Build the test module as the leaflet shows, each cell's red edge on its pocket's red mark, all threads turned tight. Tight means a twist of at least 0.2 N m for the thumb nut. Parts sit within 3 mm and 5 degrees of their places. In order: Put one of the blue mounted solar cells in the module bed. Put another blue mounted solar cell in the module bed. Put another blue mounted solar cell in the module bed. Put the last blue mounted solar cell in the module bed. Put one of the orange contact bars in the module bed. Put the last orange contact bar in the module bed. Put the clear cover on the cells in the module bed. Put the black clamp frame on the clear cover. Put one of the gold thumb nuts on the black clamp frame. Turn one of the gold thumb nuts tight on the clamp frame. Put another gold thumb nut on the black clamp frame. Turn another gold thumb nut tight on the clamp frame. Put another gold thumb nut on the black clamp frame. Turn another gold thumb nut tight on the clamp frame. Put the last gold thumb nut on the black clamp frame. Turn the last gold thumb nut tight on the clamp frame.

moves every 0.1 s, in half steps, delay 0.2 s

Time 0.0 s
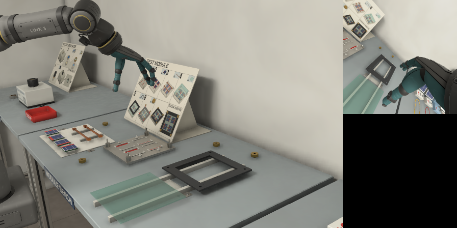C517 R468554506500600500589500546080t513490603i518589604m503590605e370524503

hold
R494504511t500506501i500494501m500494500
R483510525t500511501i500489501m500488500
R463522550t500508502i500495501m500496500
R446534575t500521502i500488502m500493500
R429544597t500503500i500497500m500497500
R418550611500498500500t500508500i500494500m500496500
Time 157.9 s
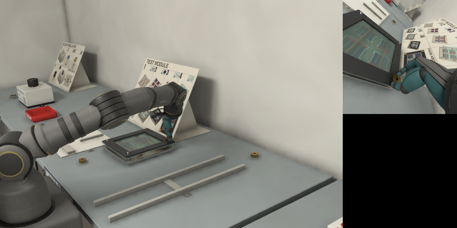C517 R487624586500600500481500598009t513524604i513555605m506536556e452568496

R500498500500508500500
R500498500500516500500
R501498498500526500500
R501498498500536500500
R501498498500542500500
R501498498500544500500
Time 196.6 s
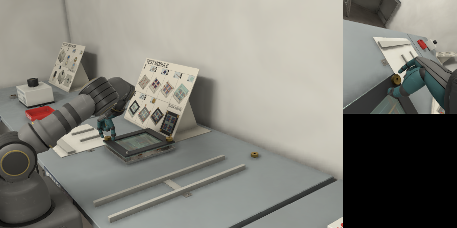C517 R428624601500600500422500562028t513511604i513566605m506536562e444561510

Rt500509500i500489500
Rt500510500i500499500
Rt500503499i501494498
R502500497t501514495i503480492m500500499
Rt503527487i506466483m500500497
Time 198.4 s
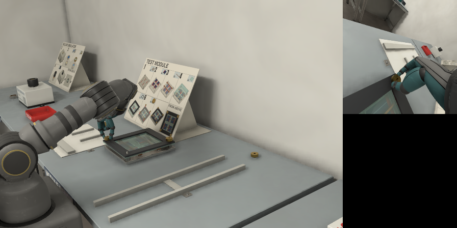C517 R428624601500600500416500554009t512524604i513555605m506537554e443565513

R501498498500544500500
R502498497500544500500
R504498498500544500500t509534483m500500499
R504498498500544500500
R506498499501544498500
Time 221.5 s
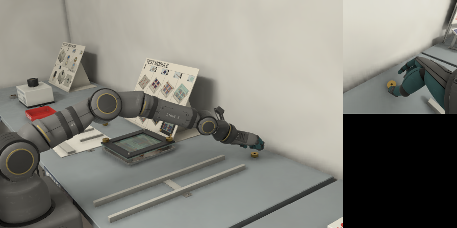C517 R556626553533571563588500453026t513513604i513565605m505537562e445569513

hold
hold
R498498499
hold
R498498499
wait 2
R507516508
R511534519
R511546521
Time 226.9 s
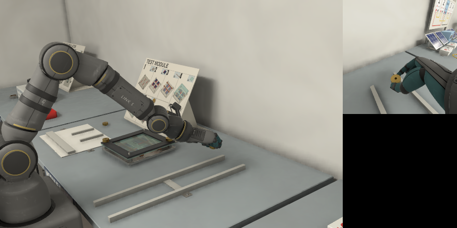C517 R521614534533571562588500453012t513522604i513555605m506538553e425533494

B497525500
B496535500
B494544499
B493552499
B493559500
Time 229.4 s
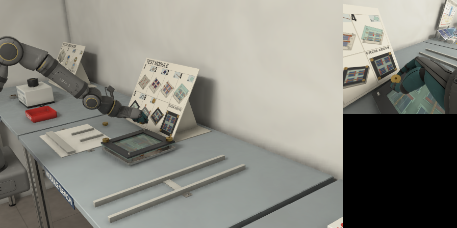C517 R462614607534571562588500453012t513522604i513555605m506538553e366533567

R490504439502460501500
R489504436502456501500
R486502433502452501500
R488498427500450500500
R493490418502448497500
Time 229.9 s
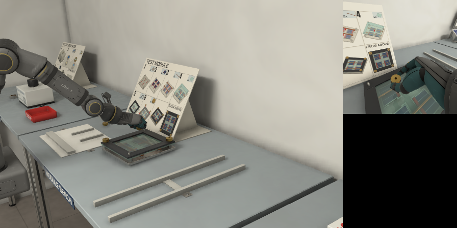C517 R459616596516571568597501475012t513522604i513555605m506538553e371534546

R497484406502446494500e480704286
R495484387504438495500e475722338
R488492376502426497500e478700401
R482500377504420498500
R480510390506424499500
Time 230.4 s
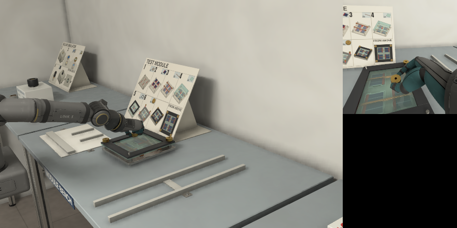C517 R457616579490572569599501513012t513522604i513555605m506538553e371564504

R482522422506442499500
R487532455503464500500
R492528481
hold
hold
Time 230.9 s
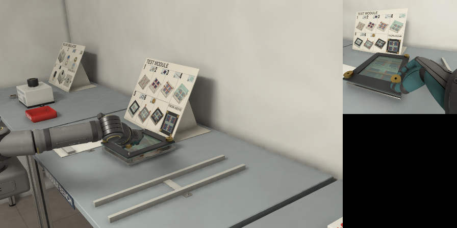C517 R453619561464571561586500551012t513522604i513555605m506538553e372587500

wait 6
R502498501
R502498504
hold
hold
hold
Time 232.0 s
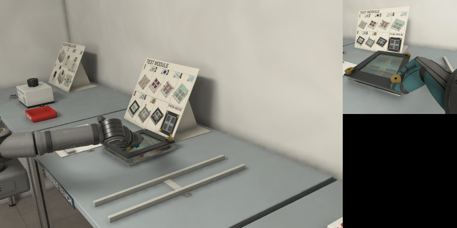C517 R452621561463571560585500552012t513522604i513555605m506538553e372588500

hold
R502502501502498501500
R504506501
R504510501
R504514501
R502514501
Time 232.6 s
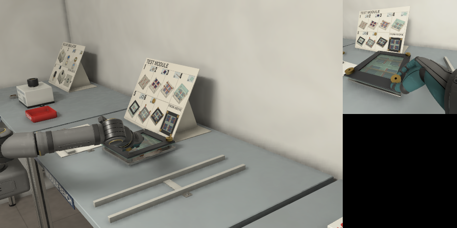C517 R453621561462570560585500553012t513522604i513555605m506538553e373588500

R502514501
R502512501
hold
R502500501
R500496503t501508498i501495499
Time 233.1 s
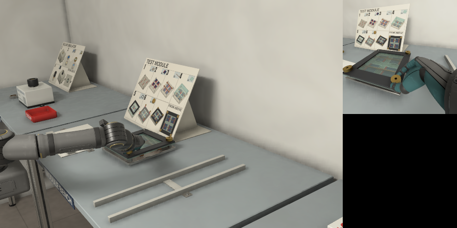C517 R453624561462570560585500553013t513521604i513555605m506538553e373590501

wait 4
Rt501508498i500495499
Rt500504499i500498499
Rt500499500i500501500
hold
Rt501498500i501502500
Ri500503500
Rt500496500i500504500
Rt500491500i500510500m500499504
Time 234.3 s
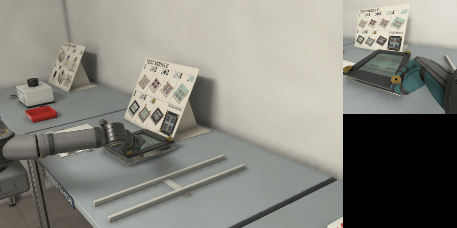C517 R453624561462570560585500553015t512519604i513556605m506538553e373589501

Rt500487500i500515500m500498506
Rm500499507
Rm500500506
hold
hold
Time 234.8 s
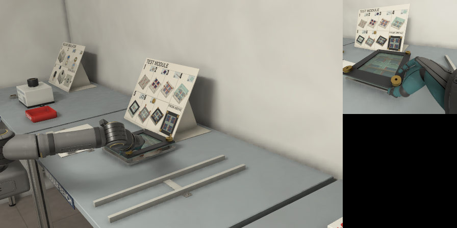C517 R453624561462570560585500553033t513508604i513571605m506536558e373589501

hold
Rm500500501
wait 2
R500498503491492493500
R499498504478482483500
R497496508467472471500
R495494509459466465500
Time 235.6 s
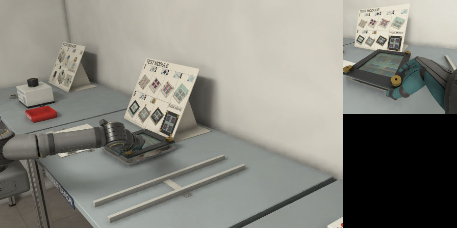C517 R453624561462571559584500554038t513505604i513573605m506537562e373589501

R495494509457464461500
R495496509457462458500
R495498509459462458500e498468503
R495498509462462455500e497474500
R495498506465462454500
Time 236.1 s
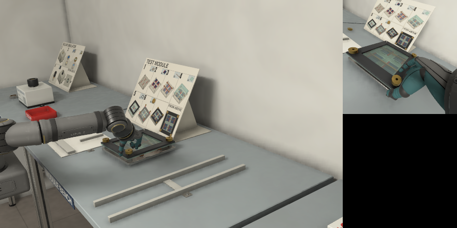C517 R453624562472591530570498571038t513505604i513573605m506537562e375581503

R495500506468464457500
R496500505476474469500
R498500503486484482500
hold
hold
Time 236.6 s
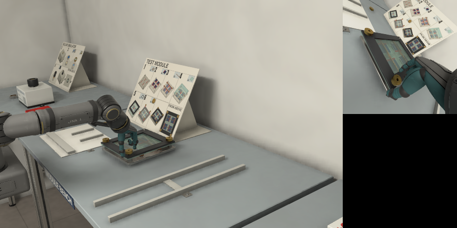C517 R452624562495600504551499586038t513505604i513573605m506537562e373576502

hold
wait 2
R499498476
R497496452500502500500
R494496442
R492498448
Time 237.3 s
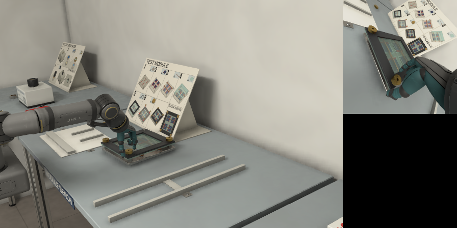C517 R452624562500600500547500588038t513505604i513573605m506537562e373576502

R485498460
R479500468i500496501
R470500479i501493501e474506482
R463500492i502490502
R463500509i504491501
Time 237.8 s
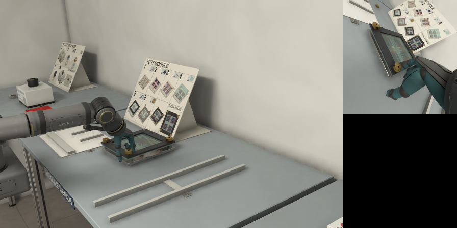C517 R451623552500600500548500588041t513505604i511580604m506537562e368576498

R465500526i504493501
R480500535
R494500536i501501500
R510500533i500504500
R522500527i499505500
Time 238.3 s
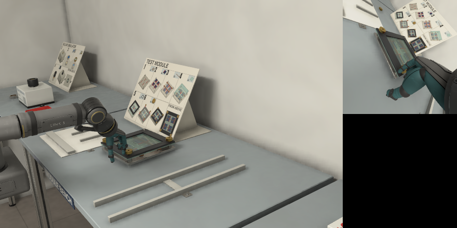C517 R445623552500600500548500588035t513505604i513569606m506537562e364576496

R530500516i499505500
R535500504i498506499
R533500490i498506499
R529500479i497503499
R518500471
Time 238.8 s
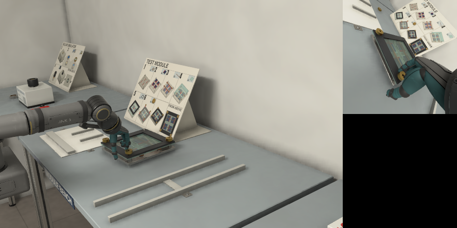C517 R447623558500600500547500588036t513505604i515571606m506537562e368575499

R506500469i498497500
R493500469i499495501
R484500472i500493501
R474500482i501492501e475504483
R465500493i503491501e471502482
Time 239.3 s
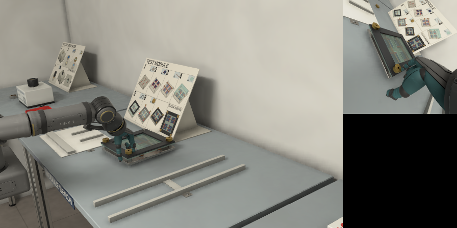C517 R451624553500600500548500588041t513505604i511579604m506537562e369576499

R463500509i503492501e476500486
R466502524i503495501
R481500534
R496500535i501502500
R510500533i501504500
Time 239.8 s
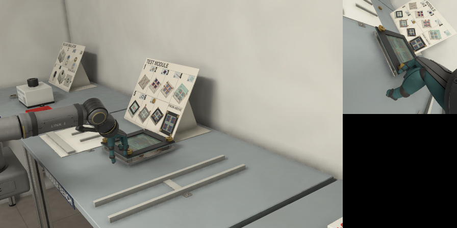C517 R445624552500600500548500588035t513505604i512569606m506537562e364576496

R521500529i500506500
R529500518i500507500
R533500506i499508499
R535500492i498507499
R529500479
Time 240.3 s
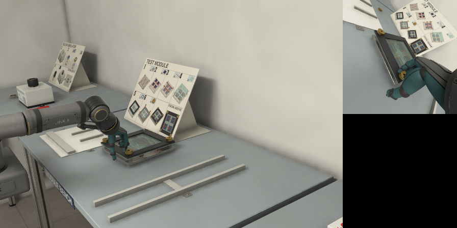C517 R446624558500600500547500588036t513505604i515570606m506537562e367575498

R519500472i498500500
R506500469498500499500i498497500
R493500469
R484500472i500494500
R472500481i501492501
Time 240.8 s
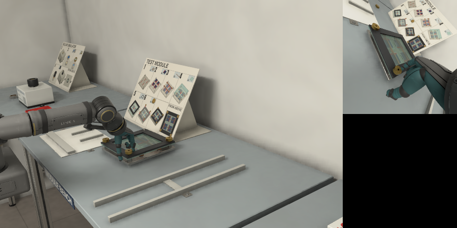C517 R451624554500600500548500588041t513505604i512580605m506537562e369576499

R465500493i502490501e469502481
R463500509i503491501e474500485
R466500524i503494501e485500490
R481500534i503499501
R496500535
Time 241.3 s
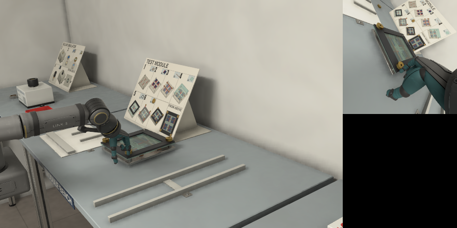C517 R447624550500600500548500588036t513505604i511571605m506537562e364576496

R511500534i501503500
R521500529i500505500
R529500518i499507500
R535500504i499509500
R536500490i499509499
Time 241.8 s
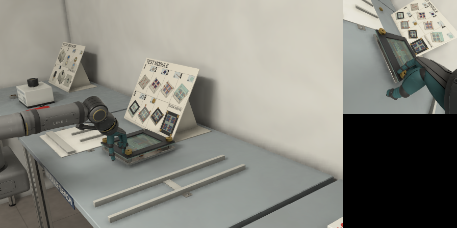C517 R445624557500600500547500588034t513505604i515566606m506537562e366575497

R532500479i497505499
R519500472
R506500469i497498500
R493500469i498496500
R483500474i499495500
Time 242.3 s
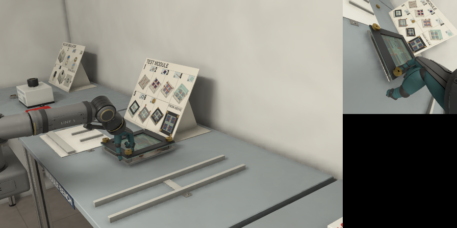C517 R451624555500600500547500588040t513505604i513579605m506537562e370576499

R474500482i501493500
R467500494i502493501
R464500507i503493501
R466500524e482498491
R477500536i503499501e498502499
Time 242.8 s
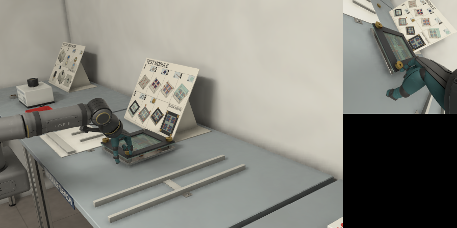C517 R449624550501600500548500588039t513505604i510576604m506537562e366576497

R495500539i502502501e511502506
R510500536i501504500e523500513
R522500530i500506500e528498517
R532500520i500507500
R539500515i499508499
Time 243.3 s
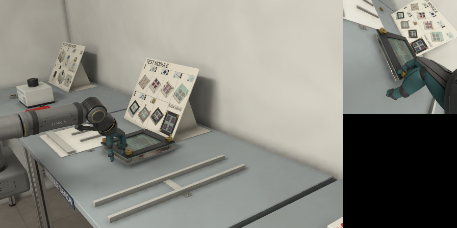C517 R444624556500600500548500588035t513505604i514568606m506537562e365576496

R539502518i499507499
R533502526i498504499
R520502523i498500500
R510500516i499498500
Ri499497500
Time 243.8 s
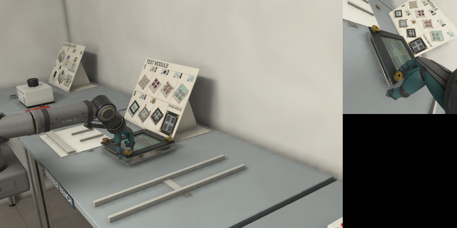C517 R451624560500600500547500588039t513505604i514576605m506537562e371576501

hold
hold
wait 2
R499498476
R497498455502500501500
R495498445
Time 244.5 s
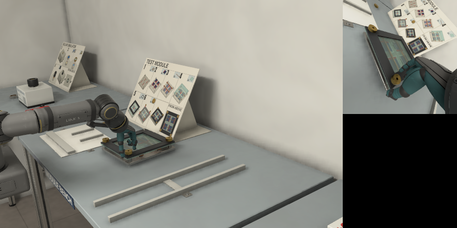C517 R452624562500600500548500588038t513505604i512574605m506537562e373576502

R491498453
R486500463
R479500471
R470500479i502494501
R463500492i503492501e471502482
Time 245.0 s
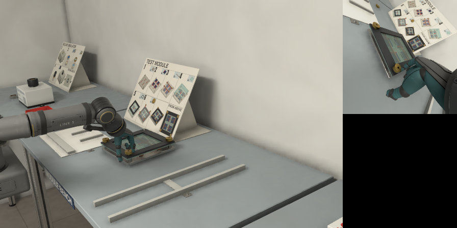C517 R451624553500600501548500588041t513505604i511579604m506537562e369577499

R463500509i504491502
R466500524i504494501
R480500535i504498501
R494500536i502502500
R510500536i501503500
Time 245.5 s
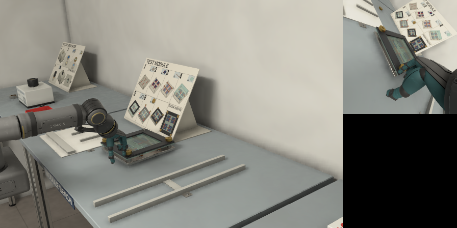C517 R445624551500600501548499588035t513505604i513568606m506537562e364576496

R522500527i499505500
R530500516i499506500
R535502504i499507500
R533500490
R529500479i498502499
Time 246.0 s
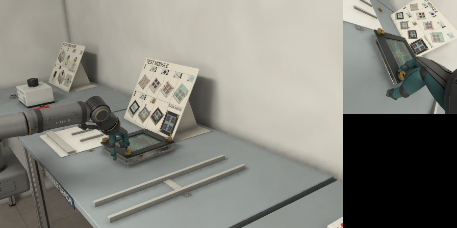C517 R447624558499600500547500588037t513505604i516572606m506537562e367575498

R517500472i498499499
R506500469i497497499
R493500469i497495500
R483500474i498494500e481508485
R474500482i500493501
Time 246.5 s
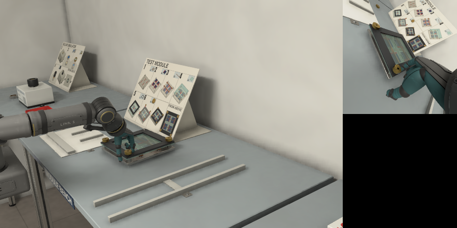C517 R451624554500600501547500588040t513505604i512579604m506537562e369576499

R467500494i502493501
R464500507
R466500524i503496501
R480500535
R496500538i502502500
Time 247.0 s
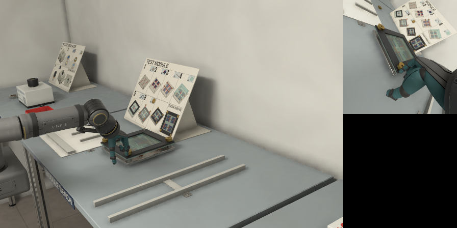C517 R446624551500600501548500588036t513505604i511569605m506537562e364577496

R511500534i501504500
R523500529i500507500
R530500516i499509500
R535500504i498510500
R536500490i498509499
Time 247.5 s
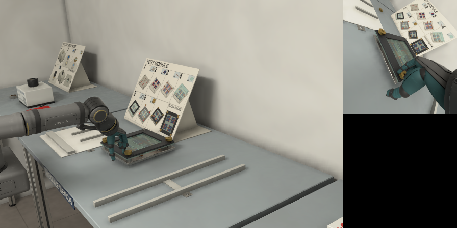C517 R445624557499600501547500588034t513505604i515567606m506537562e366575497

R530500481i498504499
R518500474i498500499
R505500471
R493500469i499497500
R484500472i499496501e477506484
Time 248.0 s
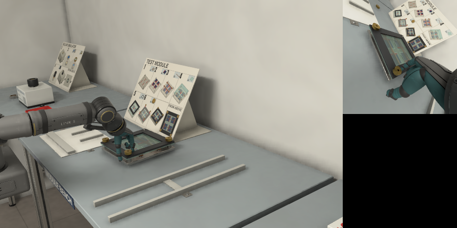C517 R451624555500600501547500588040t513505604i513579604m506537562e370576499

R474500482i500493501e475506483
R466498491i501491502
R464498507i503491502
R466500524i503493501
R476502537i503497500
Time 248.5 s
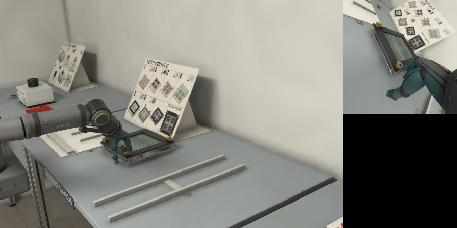C517 R448624550500600501549499587039t513505604i510575605m506537562e366577497

R493502538
R510500536i502504500
R522500530i501507500
R532500520i500510500
R538500507i499512500
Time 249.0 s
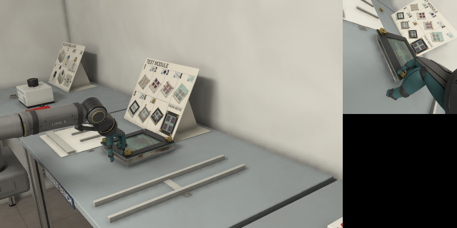C517 R444624556500600500547500588033t513505604i515564605m506537562e364575496

R537500491i499511500
R530500478i498506499
R517500472i498502499
R506500469i498499500
R497500465i497497500e486508489
